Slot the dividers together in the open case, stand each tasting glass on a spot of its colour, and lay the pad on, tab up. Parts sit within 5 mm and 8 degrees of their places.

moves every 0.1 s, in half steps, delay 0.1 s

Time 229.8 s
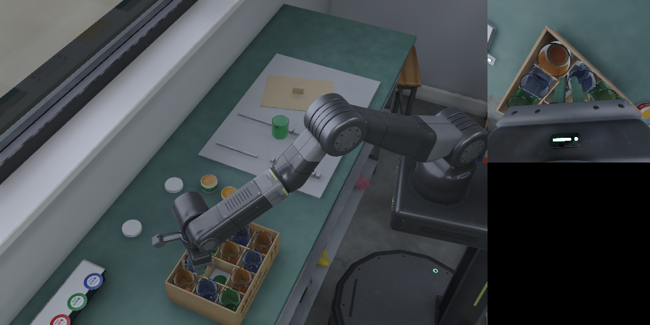C546 R466797439500600501468499595012e543689456

R506454509
R508448520
R519462546
R528482570
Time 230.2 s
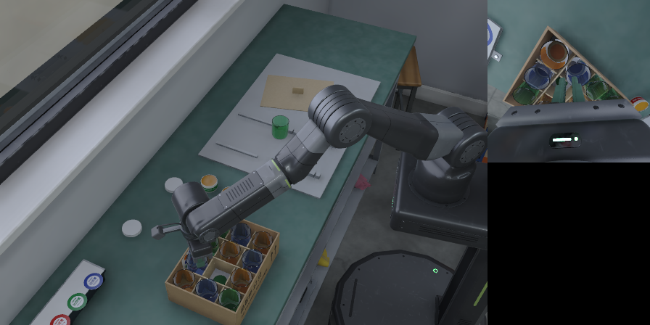C546 R467788441500600501468499595012e546684458

R537494591
R540496600
R544496603
R543498601500500500503
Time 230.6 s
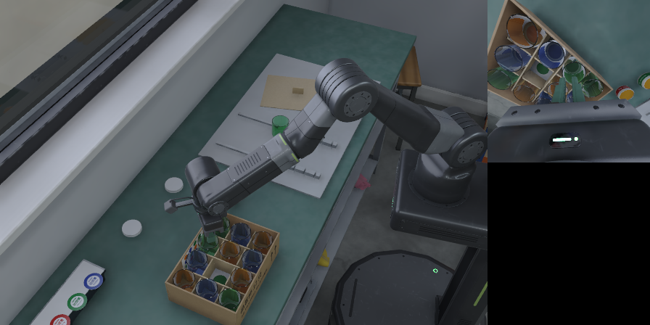C546 R474786459500600501468499595012e549674468

R541498602
R541498602
R541498602
R542498604
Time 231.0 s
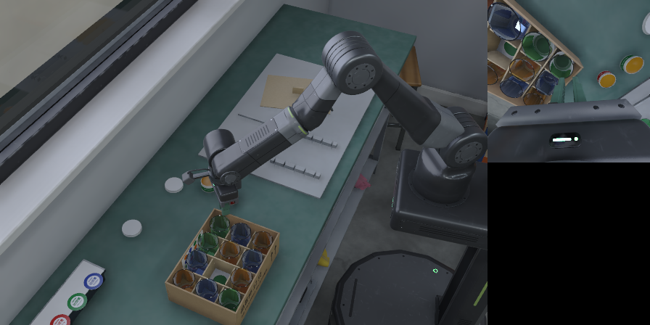C546 R483786481500600500468499595015e553666479

R542498604
R541498602
R541498602
R541498602
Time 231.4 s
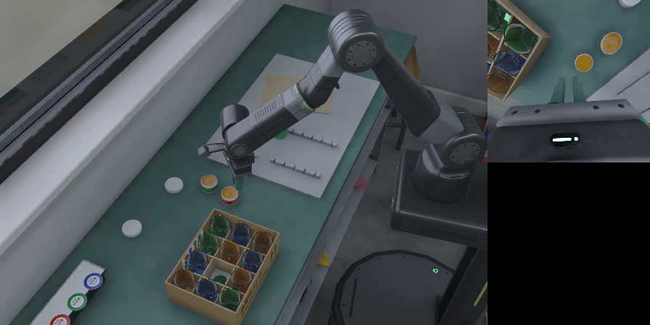C546 R492786503500600500468500595015e556661491

R542498604
R541500602
R541500602
R543498601
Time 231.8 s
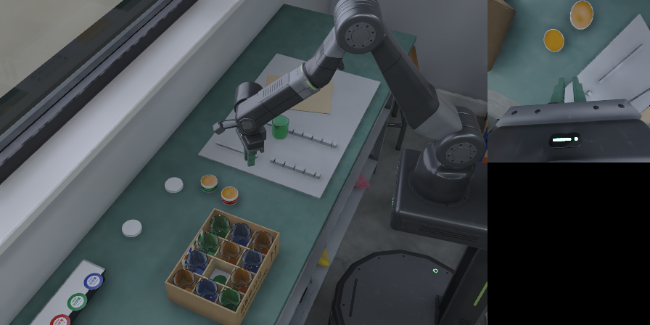C546 R501786525500600500468500595015e559658503

R543498601
R540498600500500500503
R541498602
R541500602
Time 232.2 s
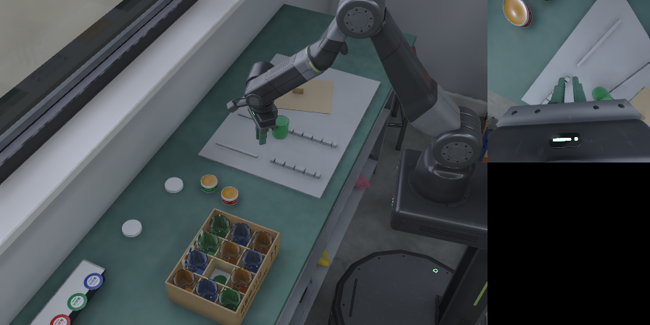C546 R510786547500600500468500595015e562658516

R541500602
R540498598
R537500593
R533504582
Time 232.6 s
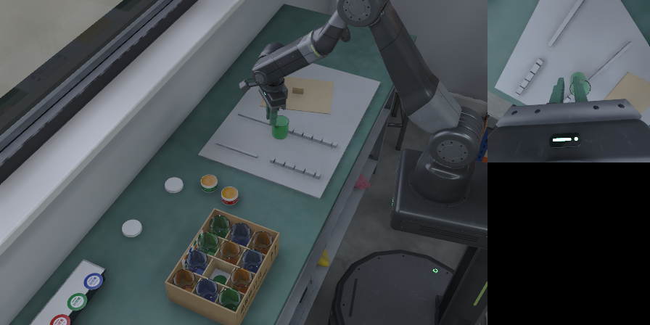C546 R518786570500600500468500595018e565659529

R525512557
R515514531
R506508510
hold
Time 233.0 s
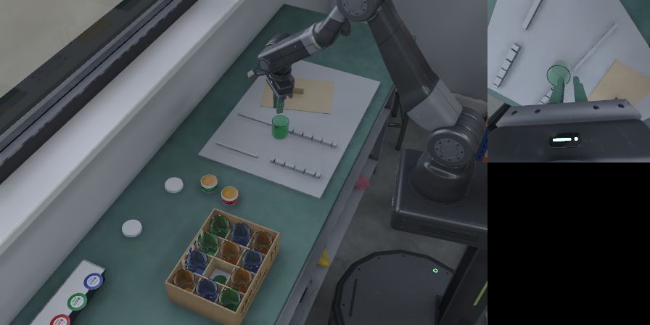C546 R524789583500600500468500595018e567662537

hold
hold
hold
R499500496
hold
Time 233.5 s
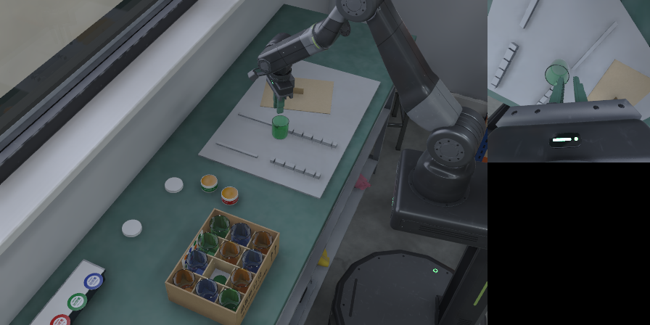C546 R524789583500600500468500595018e566662537

R500498496
hold
hold
hold
R501508497
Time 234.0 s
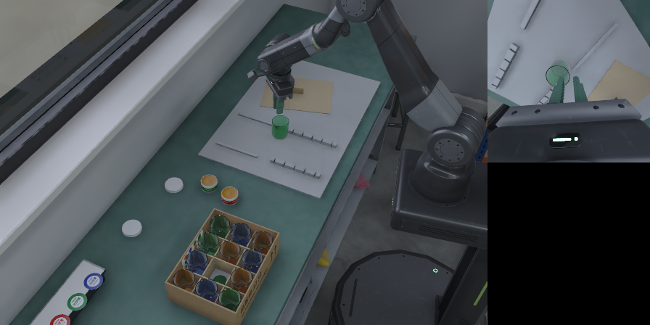C546 R524789583500600500468500595018e566662537

R501516497
R501528497
R502536499
R502532499
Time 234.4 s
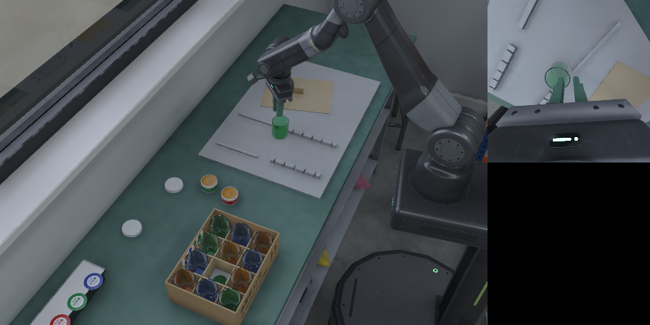C546 R524793583500600500468500595018e565664538

R501522497
R501508497
hold
R502498499
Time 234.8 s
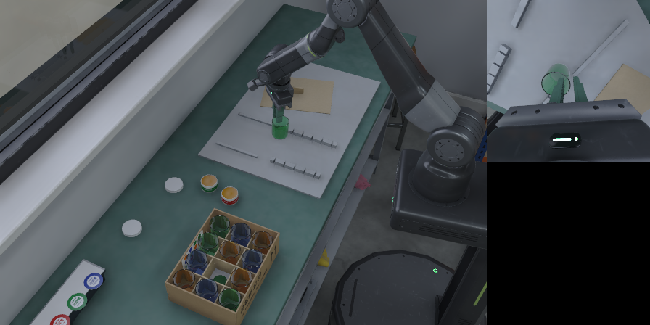C546 R523798583500600500468500595018e562667539

R502500499500502500482
hold
hold
hold
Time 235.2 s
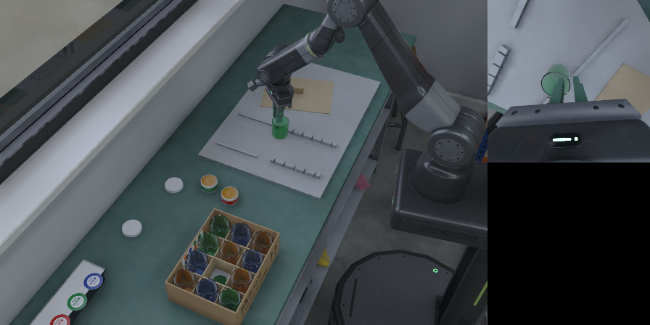C546 R524798583500600500469500595018e562667539

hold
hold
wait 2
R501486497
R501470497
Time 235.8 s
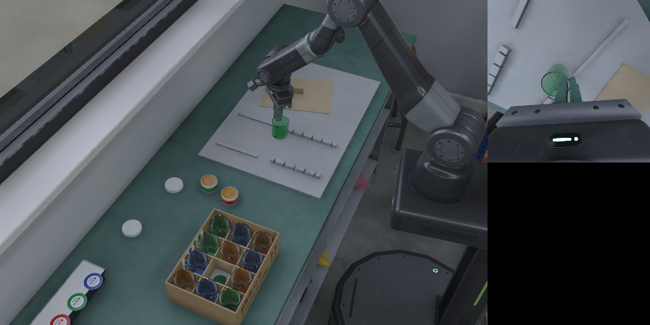C546 R524798583500600500469500595004e562667539

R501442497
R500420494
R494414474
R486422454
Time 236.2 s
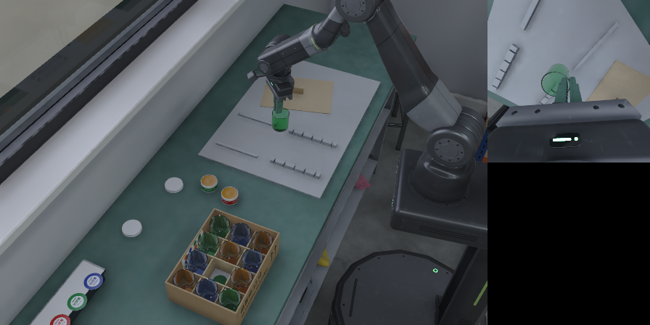C546 R523787582500600500469500595004e567661536

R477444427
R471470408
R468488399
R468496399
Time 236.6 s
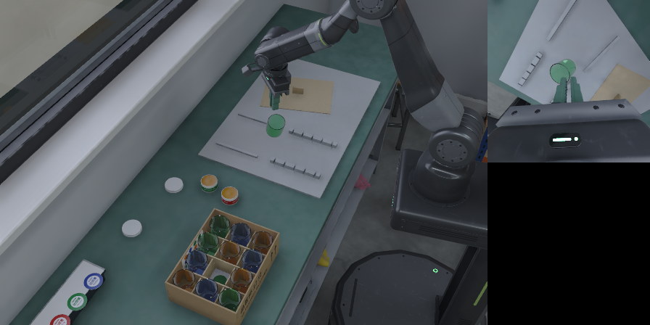C546 R519775568500600500468500595002e571653525

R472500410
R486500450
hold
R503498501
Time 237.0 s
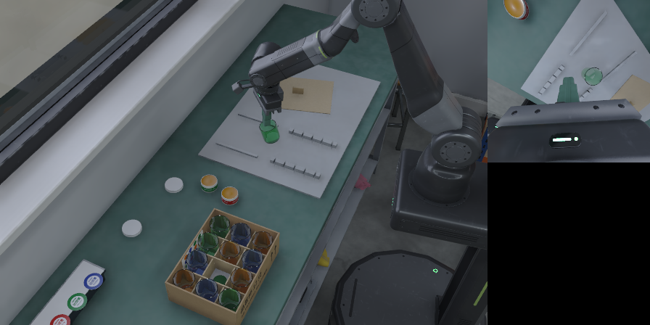C546 R513775550500600501468499595000e570652516

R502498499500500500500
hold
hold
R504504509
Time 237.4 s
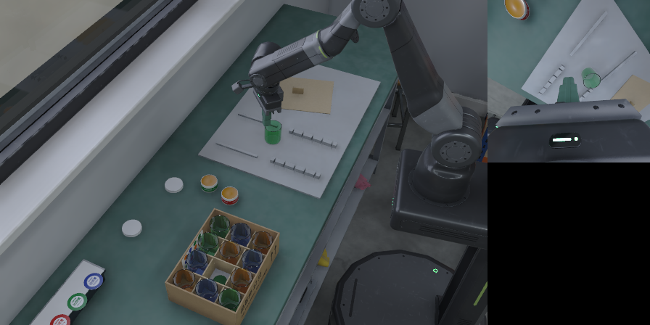C546 R513775550500600500469500595000e570652515

R506508521500500500510
R508516540500500500508
R510524556500500500513
R514532572
